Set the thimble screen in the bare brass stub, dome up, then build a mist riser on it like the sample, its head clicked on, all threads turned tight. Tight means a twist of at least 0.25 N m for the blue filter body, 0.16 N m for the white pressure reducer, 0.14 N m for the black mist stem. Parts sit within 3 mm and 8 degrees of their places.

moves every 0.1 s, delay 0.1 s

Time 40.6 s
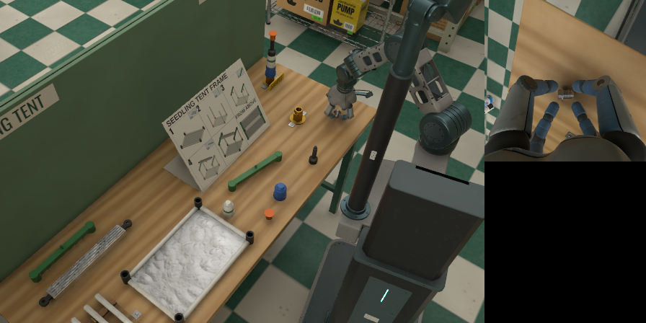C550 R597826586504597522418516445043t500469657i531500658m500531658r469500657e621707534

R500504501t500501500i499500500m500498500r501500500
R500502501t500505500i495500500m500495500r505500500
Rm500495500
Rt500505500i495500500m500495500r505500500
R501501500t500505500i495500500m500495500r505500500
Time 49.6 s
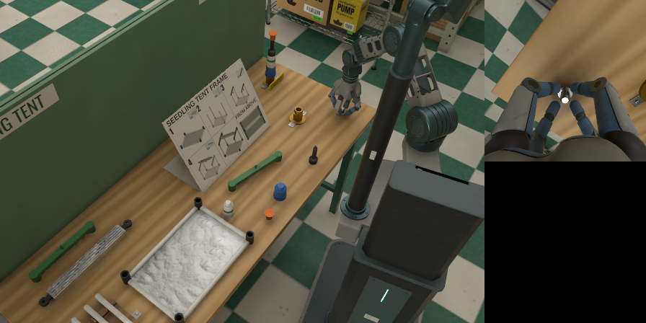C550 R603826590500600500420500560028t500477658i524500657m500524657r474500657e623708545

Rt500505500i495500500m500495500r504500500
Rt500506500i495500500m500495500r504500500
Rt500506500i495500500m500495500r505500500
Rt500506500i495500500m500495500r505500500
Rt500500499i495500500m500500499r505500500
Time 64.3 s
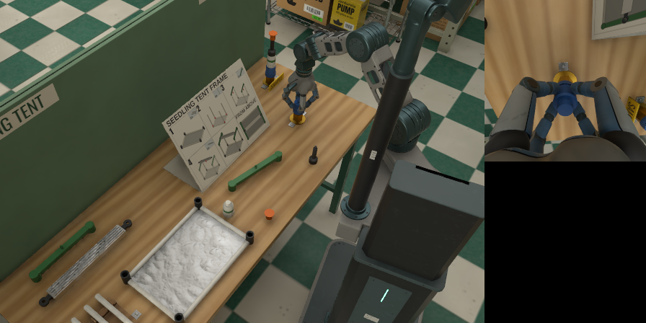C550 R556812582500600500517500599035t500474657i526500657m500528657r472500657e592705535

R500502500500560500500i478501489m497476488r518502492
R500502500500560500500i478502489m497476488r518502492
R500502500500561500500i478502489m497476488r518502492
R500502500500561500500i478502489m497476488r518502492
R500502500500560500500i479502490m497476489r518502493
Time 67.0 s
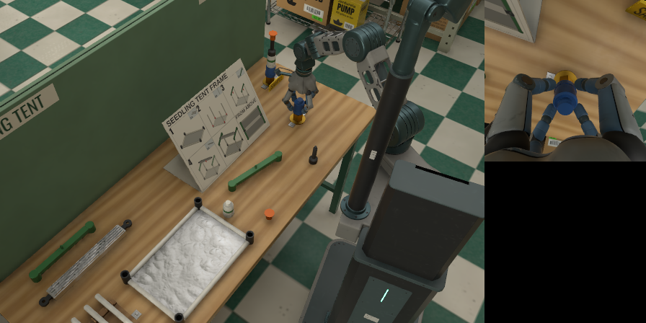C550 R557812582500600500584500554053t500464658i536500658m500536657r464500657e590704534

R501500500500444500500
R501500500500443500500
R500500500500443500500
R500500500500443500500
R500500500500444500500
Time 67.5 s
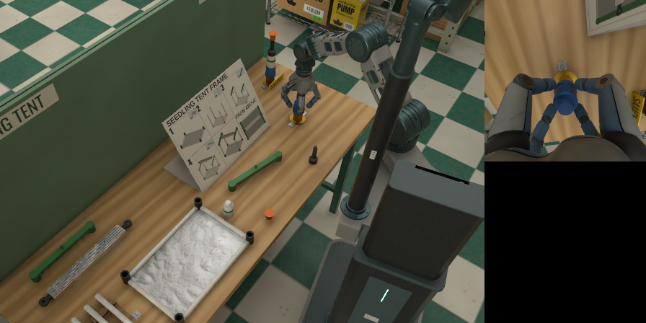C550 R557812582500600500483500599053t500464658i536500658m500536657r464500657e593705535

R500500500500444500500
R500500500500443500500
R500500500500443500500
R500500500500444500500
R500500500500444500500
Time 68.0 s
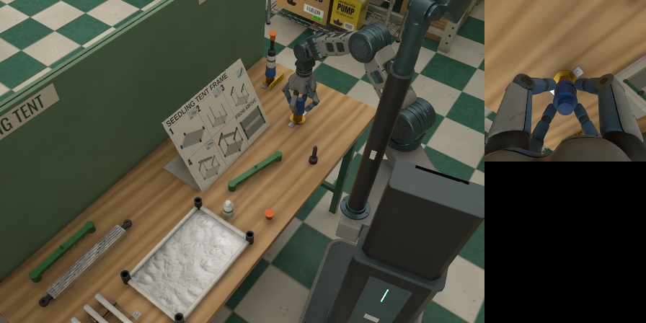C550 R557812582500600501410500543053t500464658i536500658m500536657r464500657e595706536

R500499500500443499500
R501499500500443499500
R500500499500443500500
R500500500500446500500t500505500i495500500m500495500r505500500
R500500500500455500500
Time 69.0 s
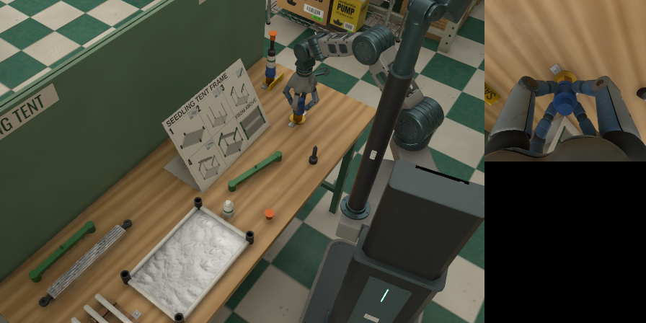C550 R557812582500600500456500410038t500472658i528500658m500529658r471500658e598709537

Rt500504498i494500498m500494498r505500498
Rt500510496i487500494m500486494r514500494
Rt500511496i485500493m500484493r516500493
hold
R499500500500503500500
R500500500500514500500t500510496i485500493m500484493r515500494
R500500500500529500500i484500493
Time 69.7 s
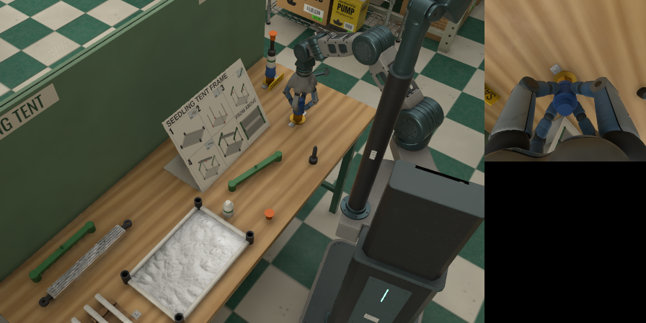C550 R557812582500600500453500412035t500473657i527500657m500528657r472500657e598709537

R500500500501544500500t500511495i483500492m500482492r517500493
R500500500501554500500t500513495i481500491m500480491r519500492
R500500500500558500500t500514494i480500490m500479490r520500491
R500500500500559501500
R500500500500559500500
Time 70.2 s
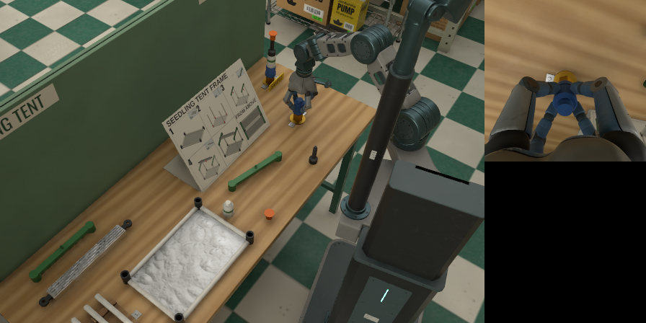C550 R557812582500600500404500471035t500473657i526500657m500527657r472500657e597707536

R500500501500559500500
R500500501500559500500
R500500501500559500500
R500500501500559500500
R500500501500559500500
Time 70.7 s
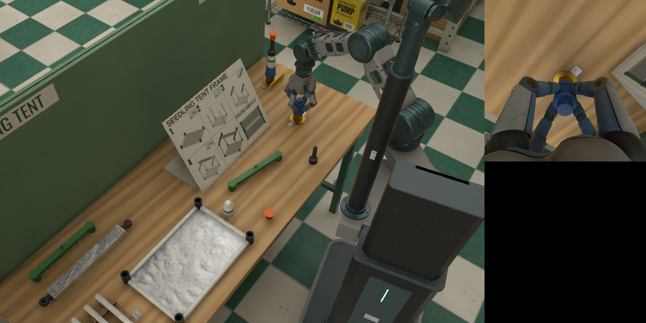C550 R557812582501600500439500579035t500473657i526500657m500527657r472500657e593706536

R501500500500559500500
R501500500500559500500
R501500500500559500500
R501500500500559500500
R501500500500559500500
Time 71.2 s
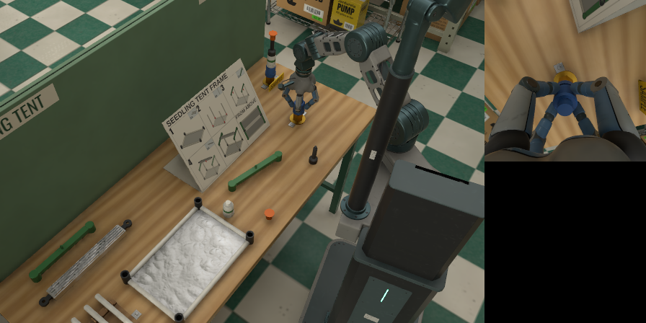C550 R556812582500600500543500590035t500473657i526500657m500527657r472500657e591705535

R501500500500559500500
R501500500500559500500
R501500500500556500500
R501500499500547500500
R500499499500535500500t500509496i487500494m500486494r514500494
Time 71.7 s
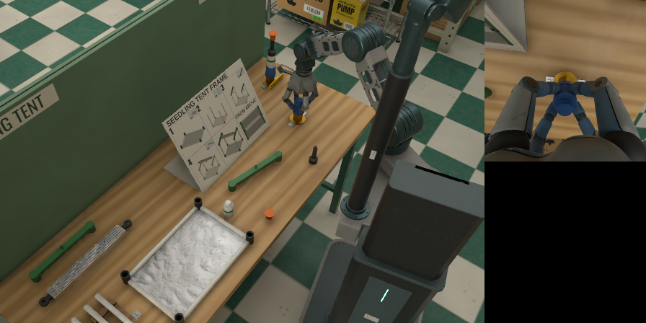C550 R557812582500600499599500515035t500473657i526500657m500527657r472500657e589704534

R500499499500519499500t500502499i497500499m500497499r503500499
R500499499500503499500t500498500i501500500m500502500r498500500
R500499499500486500500t500497500i503500500m500504500r496500500
R500500500500470500500t500494500i507500500m500506500r493500500
R500500500500455500500t500492500i508500500m500507500r493500500
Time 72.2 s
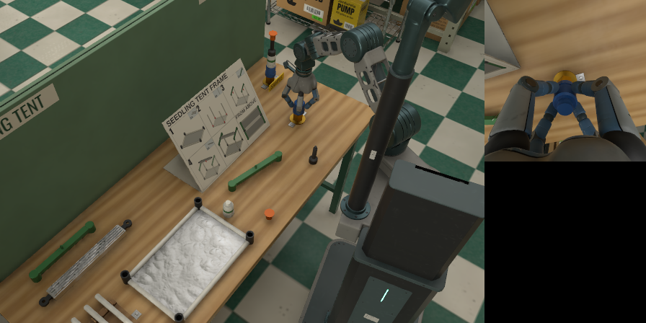C550 R557812582500600500600500497041t500470657i530500658m500530657r470500657e589704534

R500500500500445500500t500494500m500505500r496500500
R501499500500442501500i503500500
R500499500500441500500
R500500500500441500500t500501500
R500500500500441500500
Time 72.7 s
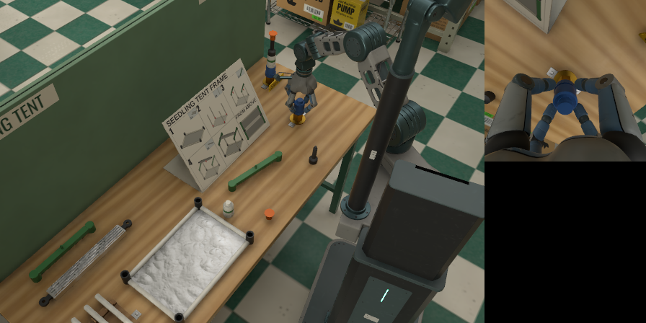C550 R557812582501600500554500584053t500463657i536500658m500536657r464500657e591705535

R501500500500442500500
R500500500500442500500
R499500500500441500500
R500500500500441500500
R501500500500441500500
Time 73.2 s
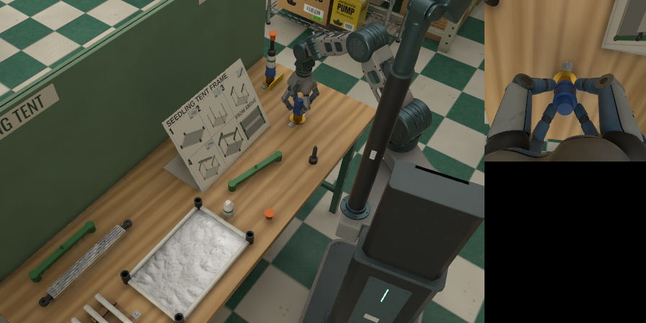C550 R557812582500600501450500587052t500464657i536500658m500536657r464500657e594706536

R500500500500441500500
R500500500500442500500
R500500500500442500500
R501500500500441499500
R500500500500441499500
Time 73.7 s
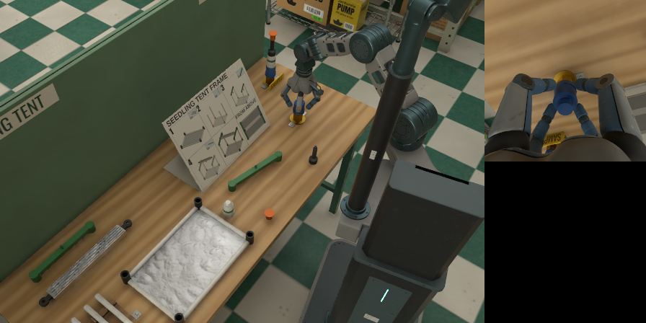C550 R557812582500600500400500507052t500465657i536500658m500536657r464500657e596707536

R500500499500442500500
R500499500500445501500t500504500i495500500m500495500r504500500
R501499500500453500500
R500500500500465500500t500504500i495500500r504500500
R500500500500482500500t500504500i495500500m500495500r504500500
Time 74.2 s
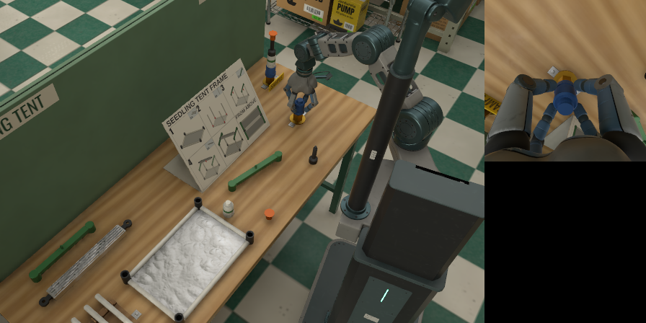C550 R557812582500600500448500415045t500468657i532500658m500532657r467500657e598709537

Rt500504500i495500500m500496500r504500500
Rt500504500i495500500m500495500r504500500
Rt500499500i499500500m500499500r501500500
R500500500500500500500t500505498i491500496m500491496r508500497
R500500500500499500500t500510495i483500492m500483492r516500493
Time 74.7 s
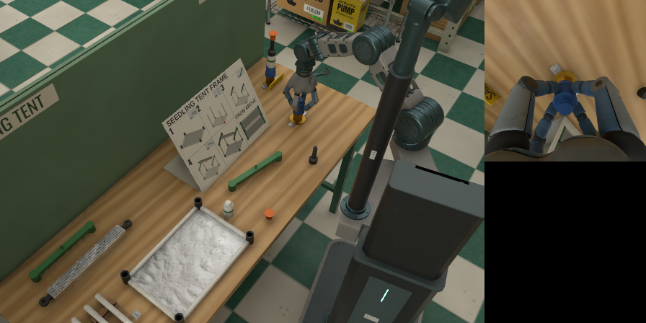C550 R557812582500600500456500410039t500471657i528500658m500529658r471500657e598709537

R500500500500503500500t500514494i478500489m500479490r521500490
R500500500501515500500i479500490r520500491
R500500500501529500500t500512495
R500500500500544500500
R500500500500554500500
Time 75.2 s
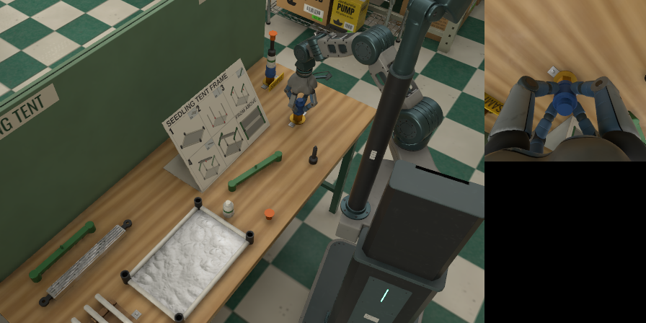C550 R557812582500600501432500427036t500473656i527500657m500528657r472500657e598708537

R500500500500558500500
R500500500500559500500
R500500500500559500500
R500500501500559500500
R500500501500559500500
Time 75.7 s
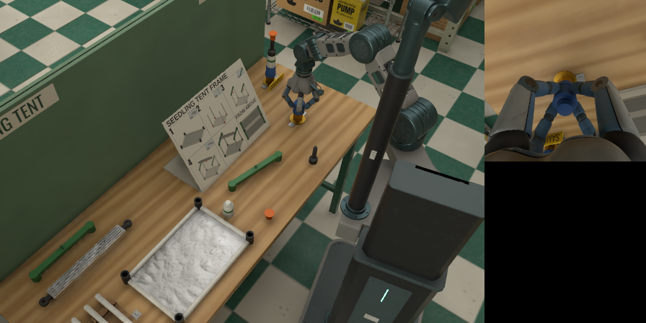C550 R557813582500600501403500526036t500473656i527500657m500528657r472500657e596707536

R500500500500559500500
R500500500500559500500
R501500500500559500500
R501500500500558500500
R501500500500558500500
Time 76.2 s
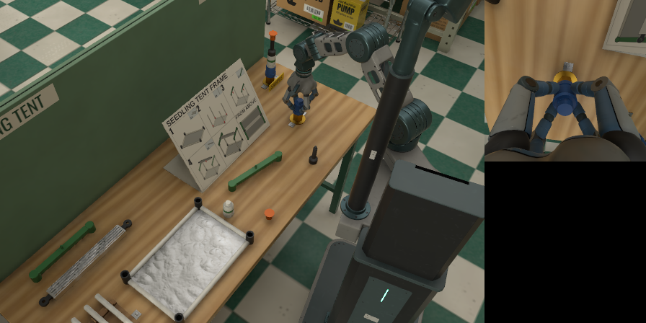C550 R557813582500600500490500599036t500473656i527500657m500528657r472500657e592705536

R501500500500559500500
R501500500500559500500
R501500500500559500500
R500500500500559500500
R500500500500559500500
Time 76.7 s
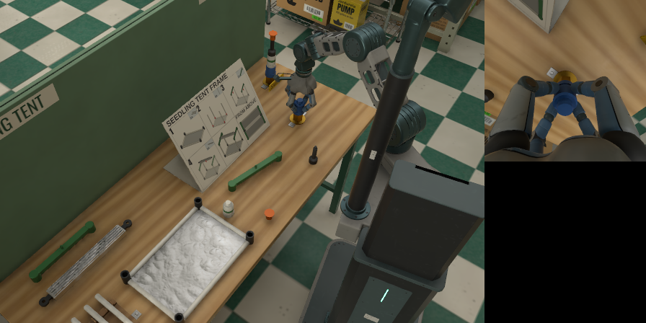C550 R557813582500600500584500555036t500473656i527500657m500528657r472500657e590705535

R500500499500556500500
R500500499500547500500
R500500500500535500500t500508498i487500495m500487495r513500495
R500499500500519500500t500502499i497500499m500497499r503500499
R500499500500503500500t500498500i502500500m500502500r498500500
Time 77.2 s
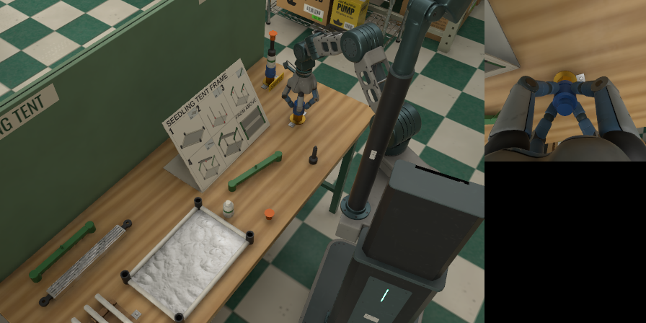C550 R557813582500600499598500483037t500472657i528500657m500528657r471500657e588704534

R500500500500486500500t500496500i503500500m500503500r497500500
R500500499500470500500t500495500i504500500m500504500r495500500
R500500500500455500500
R501499500500446500500t500498500i504500500m500503500
R501499500500442500500t500499500i504500500m500503500r498500500
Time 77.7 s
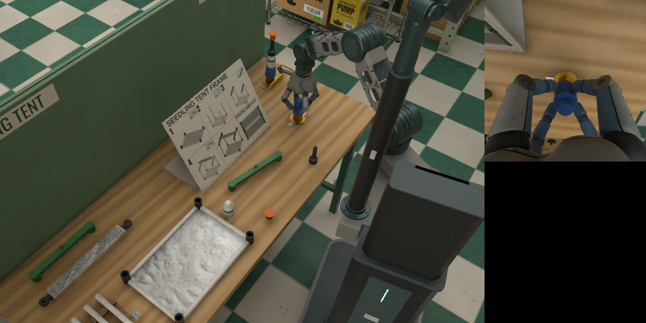C550 R557813582500600499594500533047t500467657i532500657m500532657r466500657e589705534

R500500500500441500500t500498501
R500500500500441500500m500502500r499500500
R500500500500441500500i501500500
R500500500500441500500t500499500r499500500
R500500500499442500500
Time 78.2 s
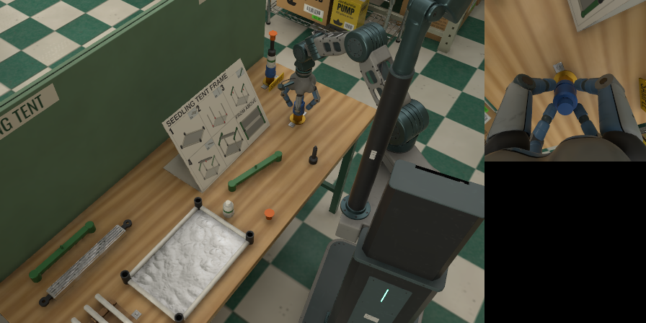C550 R557813582501600501503499600052t500465657i536500657m500535657r465500657e592705535

R500500500499442500500
R500500500500441500500
R500500500500441500500
R500500500500441500500
R500500500500441500500
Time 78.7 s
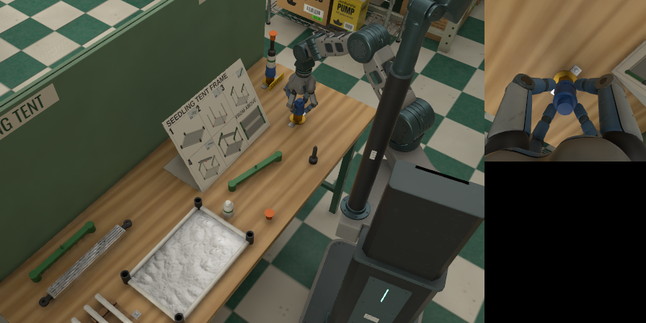C550 R557813582500600500412500548052t500464657i536500657m500535657r464500657e595707536

R501500499500442500500
R500500499500442500500
R500500500500441500500
R500500500500441500500
R500499500500445500500t500505500i495500500m500496500r504500500
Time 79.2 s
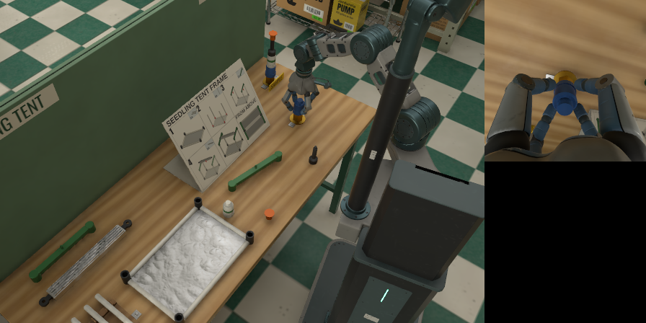C550 R557813582500600500417500444052t500464657i536500657m500535657r464500657e597708537

R500499500500453500500
R500500500500465500500i495500500m500496500r504500500
R501500500500482500500t500505500i495500500m500496500r504500500
Rt500505500i495500500m500496500r504500500
R500500500t500505500i495500500m500496500r504500500
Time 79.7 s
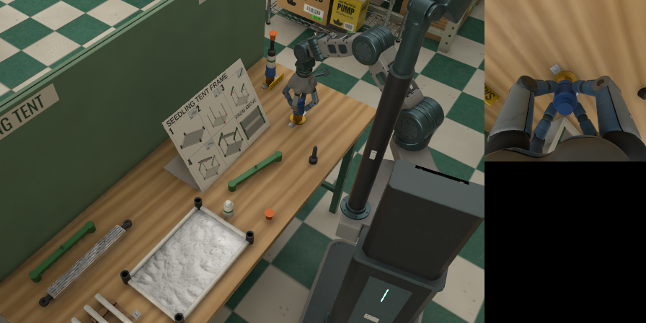C550 R557813582500600500457500410040t500471658i529500658m500530657r470500657e598709537

Rt500499500i499500500m500496500r504500500
Rt500502499i497500499m500498499r501500499
R500500500500499500500t500508497i489500495m500490496r509500496
R500500500500503500500t500513495i481500492m500483493r517500493
R500500500500515500500t500515494i478500490m500480491r520500491
R500500500500529500500m500480491
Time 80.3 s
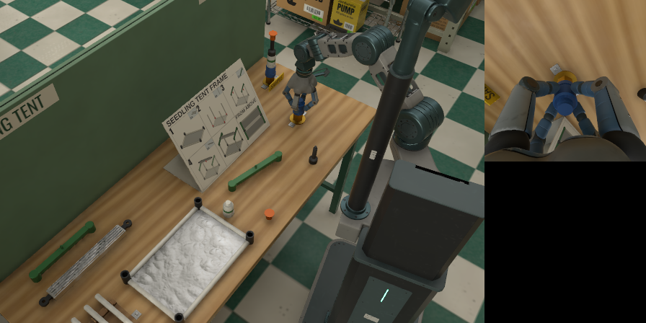C550 R557813582500600500453500412035t500473657i527500657m500527657r472500657e598709537

R500500500500543500500
R500500500500553500500
R500500500500557500500
R500500500500558500500
R500500500500559500500
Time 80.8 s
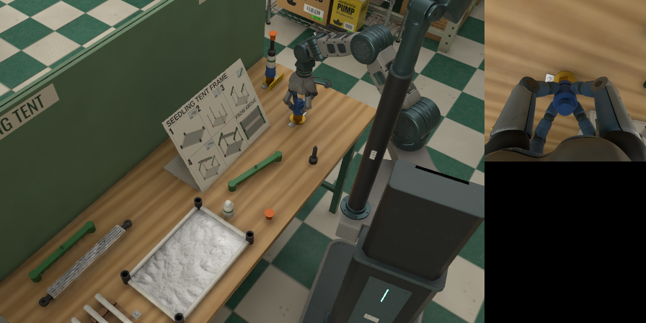C550 R557813582500600500402500481035t500473657i527500657m500527657r473500657e596707537

R500500500500559500500
R500500500500558500500
R500500500500558500500
R500500500500558500500
R500500500500558500500
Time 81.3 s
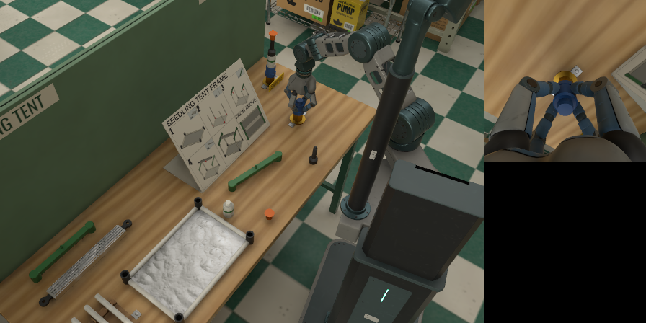C550 R557813582500600500437500578035t500473657i527500657m500527657r472500657e594706536

R500500500500558500500
R500500500500558500500
R501500500500558500500
R501500500500558500500
R501500500500558500500
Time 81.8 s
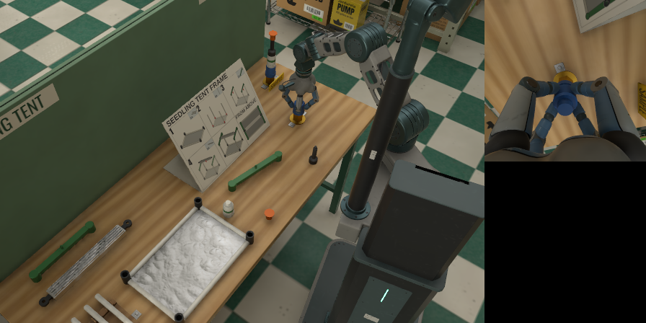C550 R557813582500600500539500592035t500473657i527500657m500527657r473500657e591705535

R501500500500558500500
R501500500500558500500
R501500500500558500500
R500500500500558500500
R500500500500554500500
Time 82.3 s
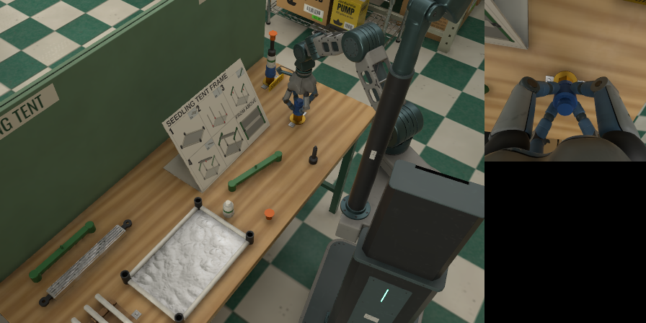C550 R557813582500600500600500509035t500473657i527500657m500527657r472500657e589705534

R500500499500540500500t500513494i480500491r518500492
R500500499500525500500m500481491
R500500500500512500500i479500490m500480490r519500491
hold
hold
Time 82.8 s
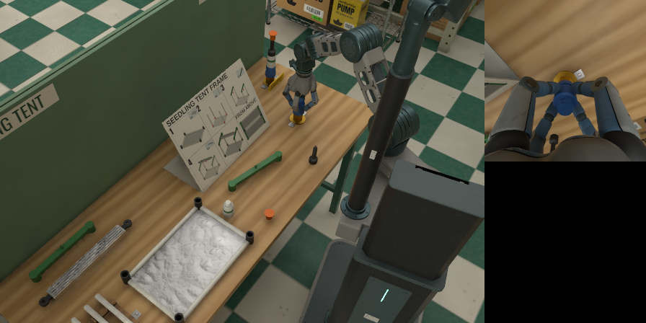C550 R557813582500600500591500459035t500473657i527500657m500527657r472500657e588704534

R500500500500501500500t500509496i486500494m500487494r513500495
R500498500500499500500t500502499i497500499m500497499r503500499
R500492500500493500500t500498500i502500500m500502500r498500500
R500484500500485500500t500496500i504500500m500504500r496500500
R500471499500474500500t500492500i508500500m500507500r492500500
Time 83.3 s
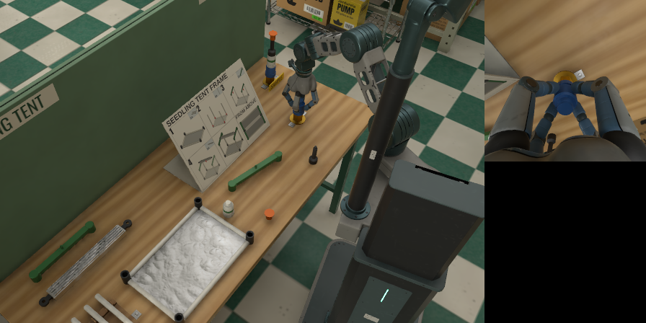C550 R557811582500600500595500469039t500471657i529500658m500530657r470500657e589703533

R499464496500464500500t500491500i510500500m500509500r491500500
R492469486500460500500t500494500i507500500m500506500r495500500
R484479473500459500500i503500500
R474488458500459500500
R468494448499459500500
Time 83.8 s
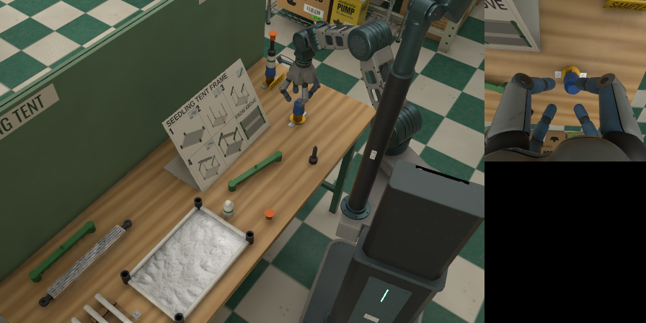C550 R552797574500600500593500536056t500462657i538500658m500538657r463500657e591695523

R466500443499459499500
R466503443500459499500
R466504443500459500500
R466503442499459500500
R466503443499459500500
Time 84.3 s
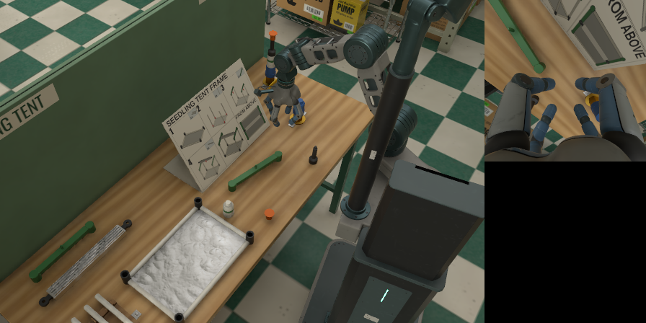C550 R535797546500600501548499588056t500462657i538500658m500538657r463500657e584692511

R466504443499459500500
R466504443500459500500
R466504443500459500500
R466504442499459500500
R466504443499459500500
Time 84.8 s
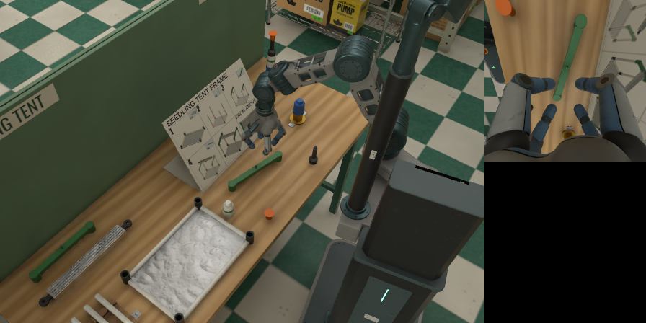C550 R515799512501600501466500594056t500462657i538500658m500538657r463500657e571694496

R466504443500459501500
R466504443500459501500
R467505444500459500500
R468507446500459500500
R472511454500459500500
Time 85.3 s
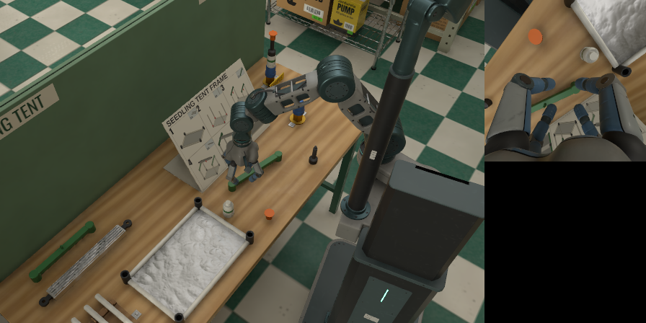C550 R499801485501600501413500550056t500462657i538500658m500538657r463500657e560699484

R478513464499460501500
R488514478499467501500
R495512490500475501500
R498507497500486501500
hold
